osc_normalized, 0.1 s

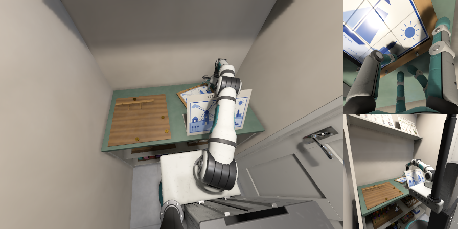R 740 -300 35, 2 -5 -100, 30 -95 5, 36, tips 0 -27 146, 102 -33 138, 15 20 146, -15 21 146, -105 -34 136. Base. Head -8 56. Camera 14 175 778, 55 -7 -83, -13 -99 0

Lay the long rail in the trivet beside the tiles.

[0.001, -0.002, 0.011, 0.000, 0.000, 0.000, 0.54, 0.000, 0.009, 0.000, 0.000, 0.000, 0.000, 0.000, 0.000, 0.000, 0.000, 0.000, 0.000, 0.000, 0.000, 0.000, 0.000, 0.000, 0.000, 0.000, 0.000]
